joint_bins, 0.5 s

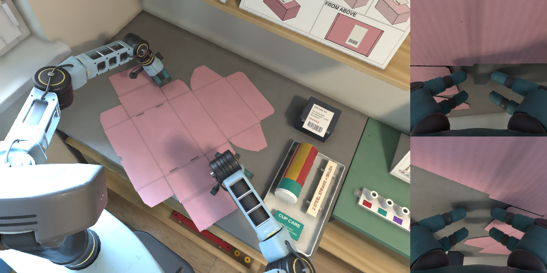R joints 52 35 -68 111 -140 90 157, 488 -99 2, 38 0 -93, 1 100 0, 34, tips 19 -25 109, 19 25 109, -19 24 109, -19 -24 109. L joints 82 40 -97 48 -80 55 72, 672 339 3, 35 -15 -93, 40 92 0, 34, tips 19 25 110, 19 -25 110, -19 -25 109, -19 25 109. Torso joints 604. Base. Camera 93 -198 940, 42 23 -88, 56 -83 5

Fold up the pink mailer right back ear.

128 119 125 125 125 132 133 78 128 128 128 128 128 128 128 128 128 128 128 128 135 176 116 199 104 118 180 79 128 128 128 128 128 128 128 128 128 128 128 128 128 128 128 128
